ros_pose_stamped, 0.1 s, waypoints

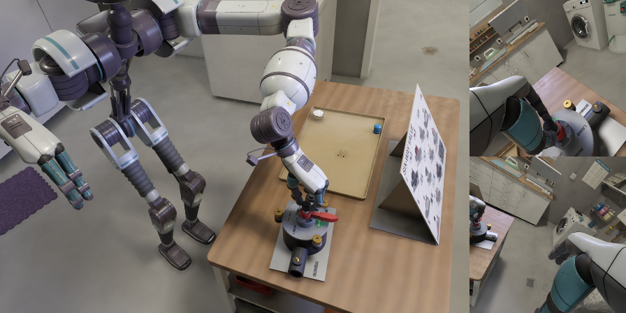R 496 -455 1293, 0 0 -100, 100 0 0, 119, tips 21 -14 152, 30 130 154, 6 130 155. L 796 -15 974, -1 1 -100, -100 -9 1, 9, tips 22 -37 153, 23 -78 154, 9 -56 78. Base. Camera 1124 -569 1795, -52 49 -69, 76 64 -12
right_pose: {position: {x: 0.4961, y: -0.4548, z: 1.2931}, orientation: {x: 0.707, y: 0.707, z: 0.000, w: 0.000}}
right_gripper: {position: 0.1190}
right_thumb: {thumb_x: 0.0213, thumb_y: -0.0136, thumb_z: 0.1519}
right_index: {index_x: 0.0299, index_y: 0.1296, index_z: 0.1536}
right_middle: {middle_x: 0.0058, middle_y: 0.1303, middle_z: 0.1545}
left_pose: {position: {x: 0.7959, y: -0.0155, z: 0.9744}, orientation: {x: 0.737, y: -0.676, z: -0.007, w: 0.000}}
left_gripper: {position: 0.0090}
left_thumb: {thumb_x: 0.0218, thumb_y: -0.0375, thumb_z: 0.1529}
left_index: {index_x: 0.0234, index_y: -0.0779, index_z: 0.1545}
left_middle: {middle_x: 0.0089, middle_y: -0.0559, middle_z: 0.0784}
base: {forward: 0.0000, left: 0.0000, turn_left: 0.000}

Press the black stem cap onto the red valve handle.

right_pose: {position: {x: 0.4962, y: -0.4556, z: 1.2933}, orientation: {x: 0.707, y: 0.707, z: 0.000, w: 0.000}}
left_pose: {position: {x: 0.7959, y: -0.0155, z: 0.9644}, orientation: {x: 0.739, y: -0.673, z: -0.004, w: -0.003}}
left_gripper: {position: 0.0000}
left_thumb: {thumb_x: 0.0242, thumb_y: -0.0537, thumb_z: 0.1487}
left_index: {index_x: 0.0255, index_y: -0.0622, index_z: 0.1497}
left_middle: {middle_x: 0.0089, middle_y: -0.0560, middle_z: 0.0783}
base: {forward: 0.0009, left: -0.0004, turn_left: 0.000}
